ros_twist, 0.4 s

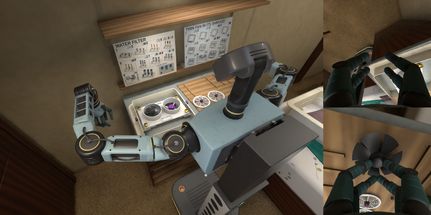R 449 -574 59, -1 10 -100, -99 -17 0, 18, tips 19 -17 131, 19 18 131, -19 6 128, -19 -7 127. L 456 445 180, -9 -15 -99, 86 -50 0, 32, tips 19 24 131, 19 -24 131, -19 -24 131, -19 24 131. Base. Camera -177 368 828, 65 -26 -72, -43 -90 -6

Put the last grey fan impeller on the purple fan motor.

right_twist: {linear: {x: 0.011, y: 0.255, z: 0.078}, angular: {x: -0.03, y: -0.02, z: 0.64}}
right_gripper: {position: 0.004}
right_thumb: {thumb_x: 0.000, thumb_y: 0.000, thumb_z: 0.000}
right_index: {index_x: 0.000, index_y: 0.000, index_z: 0.000}
right_middle: {middle_x: 0.000, middle_y: 0.000, middle_z: 0.000}
right_ring: {ring_x: 0.000, ring_y: 0.000, ring_z: 0.000}
left_twist: {linear: {x: 0.000, y: 0.000, z: 0.000}, angular: {x: 0.00, y: 0.00, z: 0.00}}
left_gripper: {position: 0.032}
left_thumb: {thumb_x: 0.000, thumb_y: 0.000, thumb_z: 0.000}
left_index: {index_x: 0.000, index_y: 0.000, index_z: 0.000}
left_middle: {middle_x: 0.000, middle_y: 0.000, middle_z: 0.000}
left_ring: {ring_x: 0.000, ring_y: 0.000, ring_z: 0.000}
cmd_vel: {linear: {x: 0.000, y: 0.000}, angular: {z: 0.000}}
